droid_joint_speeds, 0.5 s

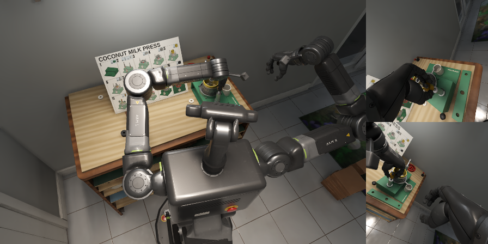R joints 149 81 -104 113 100 -91 24, 365 -371 320, 0 0 -100, 98 18 0, 28, tips 15 25 124, 24 68 125, 7 68 125, -10 40 66, -22 40 59. L joints 112 -3 -91 85 77 -72 66, 444 -182 201, -1 -1 -100, -88 47 0, 16, tips 14 -30 124, 25 -60 126, 6 -62 125, -10 -43 56, -22 -42 51. Torso joints 293. Base. Camera -229 138 977, 54 -12 -83, -19 -98 1

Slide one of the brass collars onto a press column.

[0.00, 0.00, 0.00, 0.00, 0.00, 0.00, 0.00, 0.71, 0.000, 0.000, 0.000, 0.000, 0.000, 0.000, 0.000, 0.000, 0.000, 0.000, 0.000, 0.000, 0.000, 0.000, 0.000, -0.07, 0.00, -0.08, 0.05, -0.09, 0.07, 0.07, 0.99, 0.003, -0.001, 0.000, 0.000, 0.000, 0.000, 0.000, 0.000, 0.000, 0.000, 0.000, 0.000, 0.000, 0.000, 0.000, -0.002, 0.000, 0.000, 0.000]
